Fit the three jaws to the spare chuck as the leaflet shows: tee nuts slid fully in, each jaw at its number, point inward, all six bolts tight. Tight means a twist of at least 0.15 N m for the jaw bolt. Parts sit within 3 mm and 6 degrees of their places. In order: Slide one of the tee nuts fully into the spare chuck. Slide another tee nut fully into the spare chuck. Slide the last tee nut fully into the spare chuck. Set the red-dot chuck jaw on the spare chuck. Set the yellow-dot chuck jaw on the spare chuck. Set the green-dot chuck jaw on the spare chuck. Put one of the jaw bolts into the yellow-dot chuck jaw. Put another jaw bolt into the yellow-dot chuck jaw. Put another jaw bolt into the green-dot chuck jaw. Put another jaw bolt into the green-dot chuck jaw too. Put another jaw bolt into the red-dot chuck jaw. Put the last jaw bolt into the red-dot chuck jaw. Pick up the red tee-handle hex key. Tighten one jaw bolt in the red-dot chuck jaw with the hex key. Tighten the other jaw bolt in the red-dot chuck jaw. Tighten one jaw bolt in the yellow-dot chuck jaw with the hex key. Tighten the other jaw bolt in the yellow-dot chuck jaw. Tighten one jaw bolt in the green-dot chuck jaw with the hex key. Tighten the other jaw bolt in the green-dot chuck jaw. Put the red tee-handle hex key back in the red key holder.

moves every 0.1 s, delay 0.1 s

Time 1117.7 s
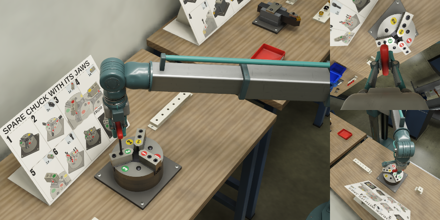C546 R462792509501600500590500543013e487738510

R501501500500448501500
R501503500
R500504500500490500500
R500503500500501500500
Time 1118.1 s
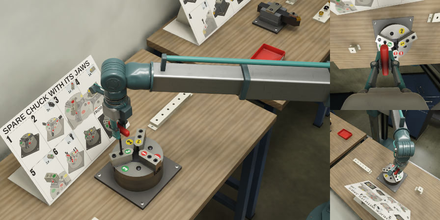C546 R462793509500600500563500578013e487738510

R500503500500524500500
R500502500500548500500
R500500500500566500500
R500500500500573499500
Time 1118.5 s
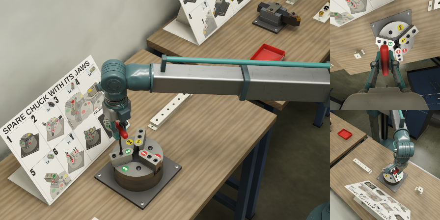C546 R462793509500600500589500545013e487739510

R500500500500576499500
R500500500500576500500
R500500500500577500500
R500500500500577500500
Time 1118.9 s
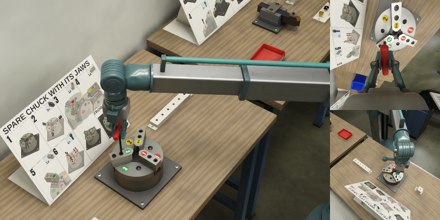C546 R462793509500600500595500470013e487739510

R500500500500577499500
R500500500500576499500
R500501500500576500500
R500501500500577500500
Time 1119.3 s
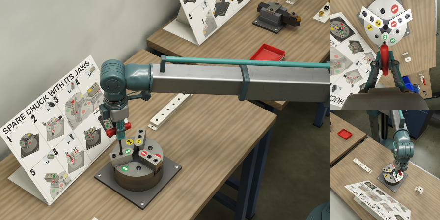C546 R462794509500600500536500407013e487739510

R500501500500577500500
R500501500500577500500
R500501500500577500500
R500501500500577500500
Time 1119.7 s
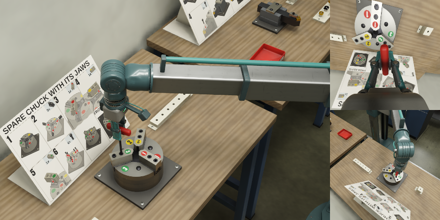C546 R462794509500600500440500420013e487739510

R500501500500576500500
R500501500500576500500
R500501500500577500500
R500501500500577500500
